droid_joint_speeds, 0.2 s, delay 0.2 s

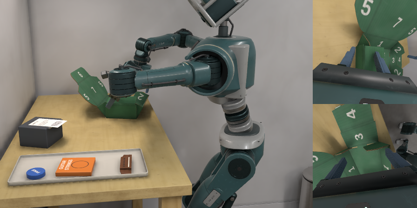R joints 100 43 -96 112 -93 82 -29, 455 -146 94, 20 4 -98, -97 -14 -20, 110. L joints 88 46 -94 123 -128 60 -84, 482 77 81, 57 -34 -75, -1 -91 41, 53. Torso joints 390. Base. Camera -158 1500 512, 28 -92 -27, -96 -29 0

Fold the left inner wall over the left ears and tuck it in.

[-0.01, -0.27, 0.02, -0.64, 0.44, 0.33, -0.18, 0.00, 0.01, -0.01, 0.00, 0.00, 0.01, 0.01, 0.00, 0.53, -0.003, 0.000, 0.000, 0.00]
